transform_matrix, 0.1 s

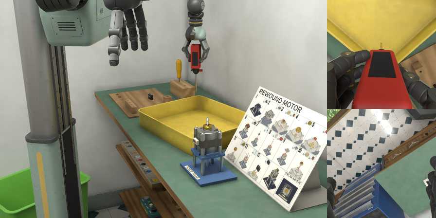R 362 -558 1350, 0 0 -100, 0 100 0, 126, tips 0 -75 145, 23 74 147, 0 74 147, -23 74 147. L 365 497 1098, 0 -2 -100, -100 10 0, 35, tips 0 27 145, 23 -24 146, 0 -26 146, -23 -23 146. Base. Camera 628 -1426 1528, -20 92 -32, 98 20 -3
right matrix: -1.000 0.000 -0.002 0.362 0.000 1.000 0.002 -0.558 0.002 0.002 -1.000 1.350; gripper: 0.126; thumb: 0.000 -0.075 0.145; index: 0.023 0.074 0.147; middle: 0.000 0.074 0.147; ring: -0.023 0.074 0.147
left matrix: -0.096 -0.995 -0.001 0.365 -0.995 0.096 -0.016 0.497 0.016 0.000 -1.000 1.098; gripper: 0.035; thumb: 0.000 0.027 0.145; index: 0.023 -0.024 0.146; middle: 0.000 -0.026 0.146; ring: -0.023 -0.023 0.146
base: 0.000 0.000 0.000

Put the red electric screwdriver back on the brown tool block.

right matrix: -1.000 0.000 -0.002 0.362 0.000 1.000 0.001 -0.559 0.002 0.001 -1.000 1.349
left matrix: 0.026 -1.000 0.006 0.351 -1.000 -0.026 -0.010 0.560 0.010 -0.006 -1.000 1.091; gripper: 0.021; thumb: 0.000 -0.011 0.127; index: 0.023 -0.001 0.137; middle: 0.000 -0.002 0.138; ring: -0.023 -0.001 0.137
